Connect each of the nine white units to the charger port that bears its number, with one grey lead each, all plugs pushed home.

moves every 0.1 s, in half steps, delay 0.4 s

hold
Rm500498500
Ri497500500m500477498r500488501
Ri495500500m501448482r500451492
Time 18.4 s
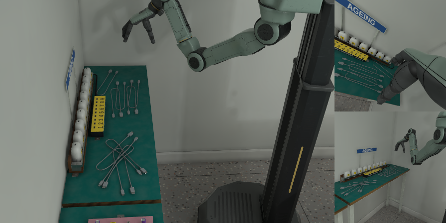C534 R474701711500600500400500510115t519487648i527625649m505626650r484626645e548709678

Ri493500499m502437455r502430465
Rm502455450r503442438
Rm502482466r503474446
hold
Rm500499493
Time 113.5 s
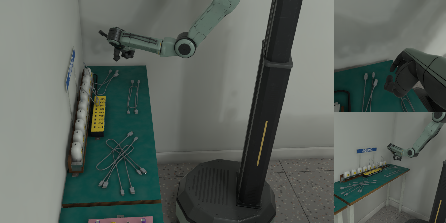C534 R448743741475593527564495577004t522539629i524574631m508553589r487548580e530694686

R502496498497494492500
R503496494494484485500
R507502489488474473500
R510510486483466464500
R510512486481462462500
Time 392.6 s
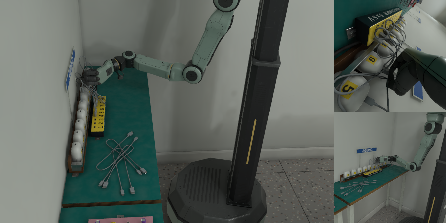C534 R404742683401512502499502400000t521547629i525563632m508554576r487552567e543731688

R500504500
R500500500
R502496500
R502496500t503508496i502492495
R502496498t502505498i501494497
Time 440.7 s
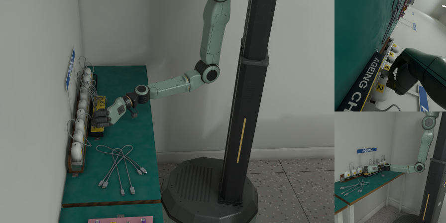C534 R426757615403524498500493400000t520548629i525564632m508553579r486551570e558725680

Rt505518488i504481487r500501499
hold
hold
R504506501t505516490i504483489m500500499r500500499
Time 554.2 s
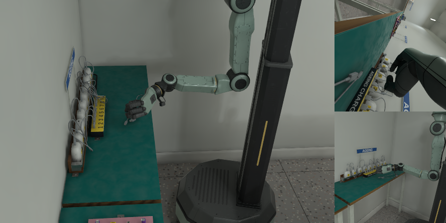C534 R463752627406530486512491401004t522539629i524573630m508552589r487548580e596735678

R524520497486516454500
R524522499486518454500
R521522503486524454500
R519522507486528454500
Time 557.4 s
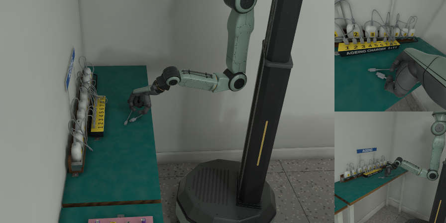C534 R475769649478593472423500564004t522539629i524573630m508552589r487548580e592735680

R497516496502510486500
R495524495501506490500
R495528497
R498524498
R500516498
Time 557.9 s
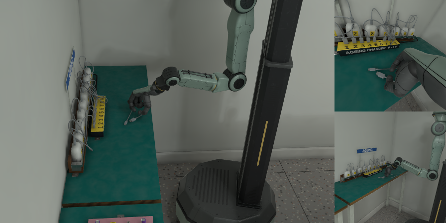C534 R475770649480594473425503566004t522539629i524573630m508552589r487548580e588735678

R500508498
hold
hold
Rt500501500i500499501
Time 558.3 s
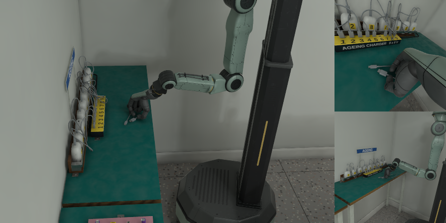C534 R474776648483595474426505567004t522539629i524573630m508552589r487548580e588735678

Rt500505500i500496501
hold
Rt500504500i501495500
Rt500503500i501495500
Rt500503500i501495500
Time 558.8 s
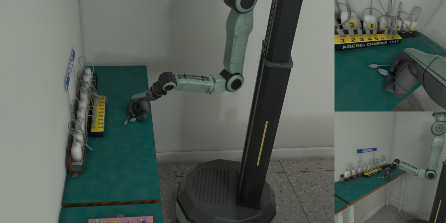C534 R474776648483595474426505567000t522542629i524571631m508552589r487548580e588735678

Rt500504500i500495500
Rt500504500
Rt500500499i500499499
Rt501504497i501495497m500500499r500500499
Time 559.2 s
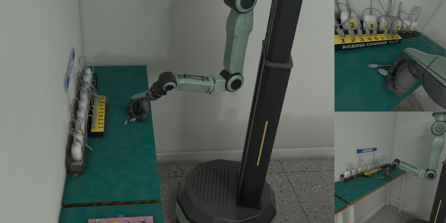C534 R474776648483595474426505567000t522546629i525565631m508552589r487548580e588735678

Rm500500497r500500497
R500496500m500500496r500500496
R500490502m500500496r500500496
R503482504m500500496r500500497
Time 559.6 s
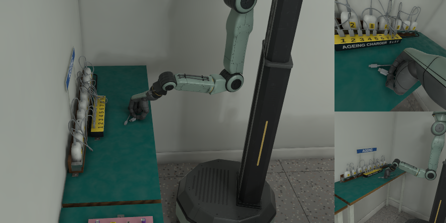C534 R474776648483595474426505567000t522547629i525564631m508552589r487548579e588735678

R505478505m500500496r500500497
R505478507m500500496r500500497
R503480508m500500496r500501497
R501484504
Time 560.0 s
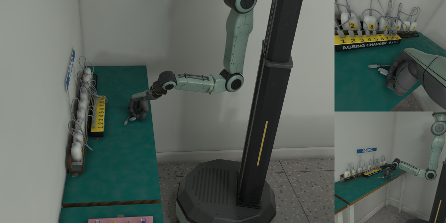C534 R474773649483595474426505567000t522547629i525564631m508552583r487548574e588735678

R500490500m500501497r500501497
hold
hold
Rr500502499
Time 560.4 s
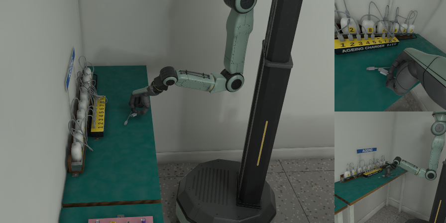C534 R475770650483595474426505567000t522547629i525564631m508552579r487549571e588735678

hold
R500498500502500500500
R498492500508494503500
R496484499515486508500
R488476500524474515500
R478468499533466520500i501495497
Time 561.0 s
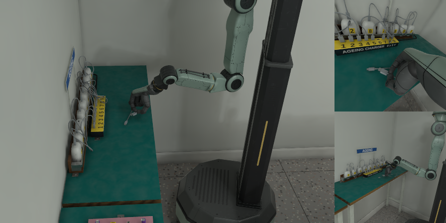C534 R475769650483595474426505567000t522547629i525564631m508553577r487552568e588735678

R471466496537464523500
R469468496537462523500t500506498i501494497m500501499
R467472496537462523500t501507497i502493496r500500499
R466474499537462523500i502492496
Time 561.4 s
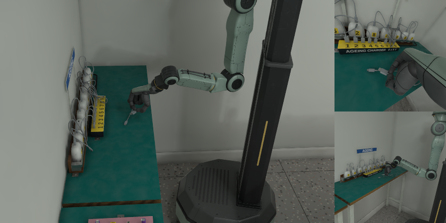C534 R472764650477597488416486552000t522547629i525564631m508553577r487552568e589735679

R464476499537462521500t501508496i502491495
R462476499537464523500t501509495i501490494
R462476499537462523500m500500499
R464478499535462521500
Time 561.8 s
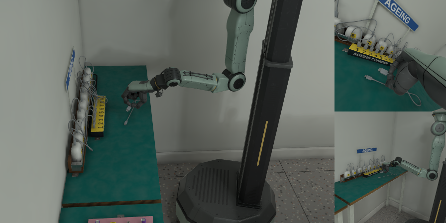C534 R465758650463593505410463522000t522547629i526564631m508554576r487552568e591735680

R466482499531466520500
R468486500529470518500
R472488502526474517500
R476488501522478515500
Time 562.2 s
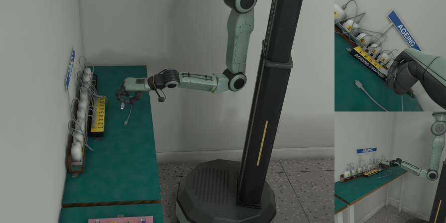C534 R455752650445581518417448482000t522547629i525564631m508554576r487552567e591735679

R478490499520480511500
R480492501517480510500
R482492500518482512500
R482492500517482510500
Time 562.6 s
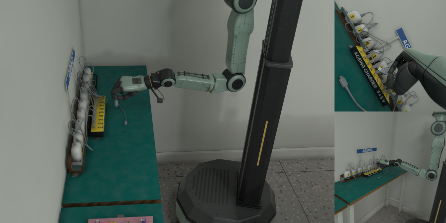C534 R448748650431569521431445453000t522547629i525563631m508554575r487552567e590735678

R484494500517482510500
R484494500517484510500
R482492500517484510500
R480492501517482510500i502492495
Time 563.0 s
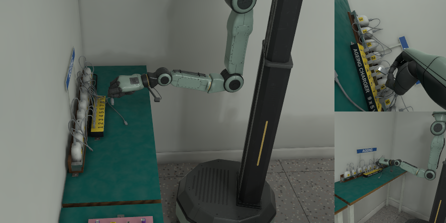C534 R443746650421559519445448435000t522547629i525563631m508554575r487552567e587735677

R480494501517480510500i502491494
R478494501520478511500
R478492501522478513500
R474492500526474515500i501491495
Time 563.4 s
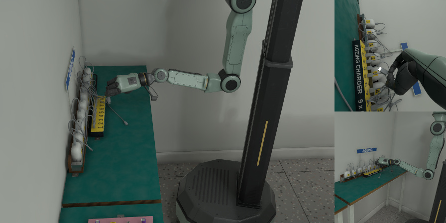C534 R439744650416551517456453423000t522547629i525563631m508554575r487552567e583735677

R470492500530470516500
R468494502533468520500
R466498503535466521500
R470500502533468518500
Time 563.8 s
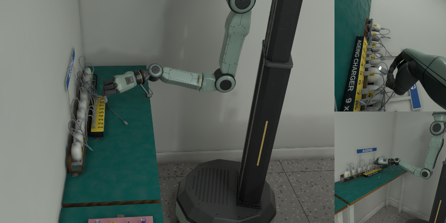C534 R434742650409541509474463411000t522547629i526563631m508554575r487552567e576735677

R480502503524478511500
R490502501513488506500
R496502501506492503500t501507496i500494496
R498500500504496501500t500505498i499496498
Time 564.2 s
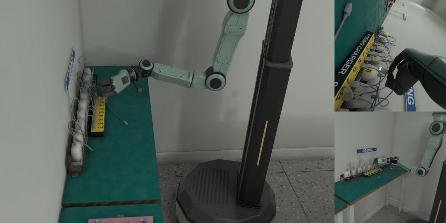C534 R426740650404526494502486401000t522547629i526563631m508554575r487552567e563733678

Rm500500501
hold
Rr500500501
hold
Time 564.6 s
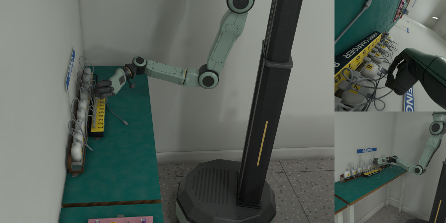C534 R424741650403522487513496401000t522547629i525563631m508554575r487552567e559732679

hold
hold
hold
hold
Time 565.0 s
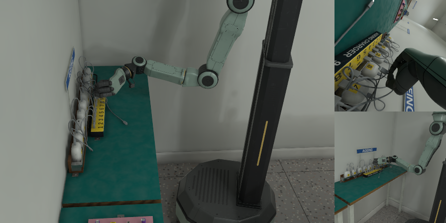C534 R424741650403522487512496401000t522547629i525563631m508554576r487552568e559732679

hold
hold
hold
hold
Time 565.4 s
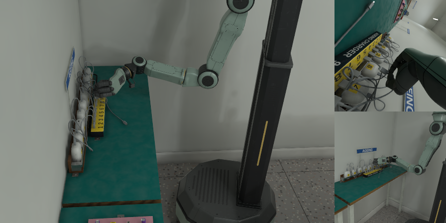C534 R424741650403522487512496401000t522547629i525563631m508554576r487552568e559732679

hold
hold
hold
hold
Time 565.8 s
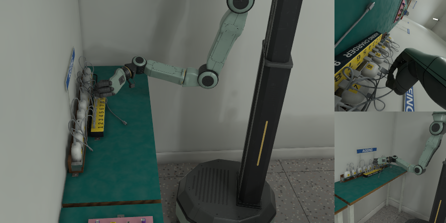C534 R424741650403522487512496401000t522547629i525563631m508554576r487552568e559732679

hold
hold
hold
hold
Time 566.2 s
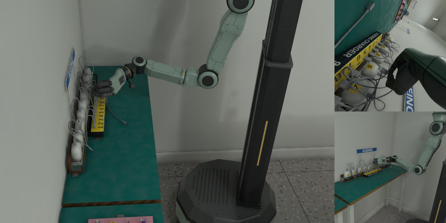C534 R424741650403522487512496401000t522547629i525563631m508554576r487552568e559732679

hold
R496516503506496501500
R495534507512494502500
R493546509512494502500
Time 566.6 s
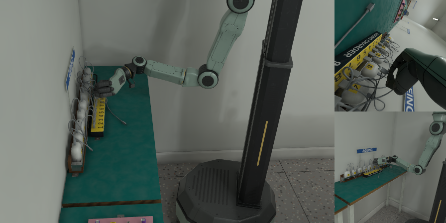C534 R424741650403522487512496401000t522547629i525563631m508554576r487552568e559732679

R491552509508496503500
R495544507
R499532504
R500524502
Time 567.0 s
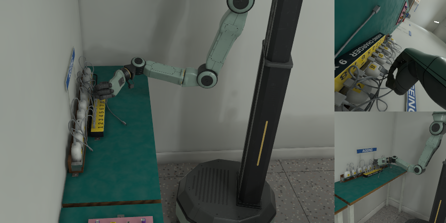C534 R423746650403521485515502401000t522547629i525563631m508554576r487552568e558732680

R500518500t501506497i501494497
R500518500t502507496i501493496r500500499
R502522500
R502524500t503508495i502492495
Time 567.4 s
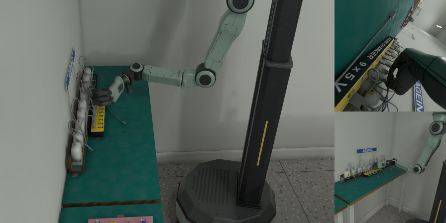C534 R422754652403520485517505402000t521547629i525563631m508554576r487552568e556731680

R502524500t503509495i502491495
R502522500t503510495m500500499
R502522500
hold
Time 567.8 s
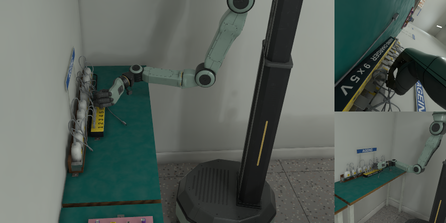C534 R422755652403520485516505401000t520547629i525563631m508554576r487552568e556731680

hold
hold
R502516500
R502512500
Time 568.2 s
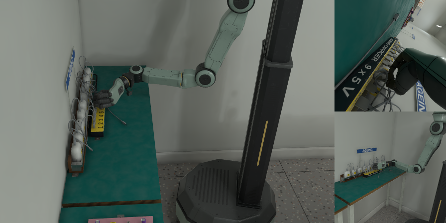C534 R422756652403520485516504401000t520547629i525563631m508554575r487552567e556731680

R500506500
R500502500
R500502500
hold
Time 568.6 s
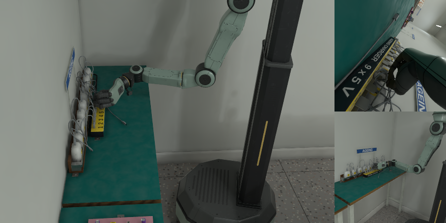C534 R422756652403521485516504401000t520548629i525563631m508554575r487552567e556731680

hold
hold
hold
R504502499
